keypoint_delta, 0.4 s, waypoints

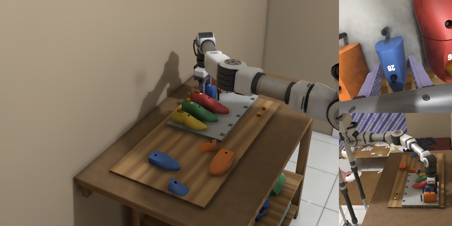R 113 876 1536, 0 100 0, -51 0 -86, 46. Base. Camera 928, -2 54 84, 100 4 0

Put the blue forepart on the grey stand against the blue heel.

R500470500500500500500500500 B499500500
